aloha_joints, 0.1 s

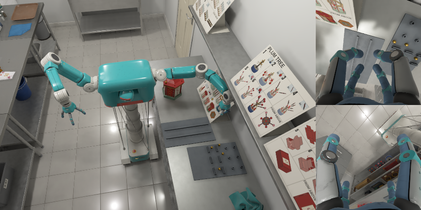R joints 12 144 0 118 -35 78 109, 295 -385 1283, 0 0 -100, 0 100 0, 126, tips 0 -73 123, 72 0 123, 0 72 123, -72 0 123. L joints 53 98 -55 65 -78 92 42, 373 694 1143, -1 0 -100, 51 86 0, 31, tips 0 22 123, 22 0 123, 0 -22 123, -22 0 123. Torso joints 560. Base. Camera 1153 40 2451, -58 11 -81, 18 98 0
[0.922, 1.709, -0.955, 1.136, -1.364, 1.600, 0.733, 0.25, 0.000, 0.022, 0.123, 0.022, 0.000, 0.123, 0.000, -0.022, 0.123, -0.022, 0.000, 0.123, 0.205, 2.520, -0.004, 2.055, -0.619, 1.363, 1.907, 1.00, 0.000, -0.073, 0.123, 0.072, 0.000, 0.123, 0.000, 0.072, 0.123, -0.072, 0.000, 0.123, 0.560, 0.000, 0.000, 0.000]

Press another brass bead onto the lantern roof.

[0.922, 1.710, -0.955, 1.136, -1.363, 1.600, 0.733, 0.24, 0.000, 0.022, 0.123, 0.022, 0.000, 0.123, 0.000, -0.022, 0.123, -0.022, 0.000, 0.123, 0.205, 2.520, -0.004, 2.055, -0.619, 1.363, 1.907, 1.00, 0.000, -0.073, 0.123, 0.072, 0.000, 0.123, 0.000, 0.072, 0.123, -0.072, 0.000, 0.123, 0.560, 0.048, 0.000, 0.000]
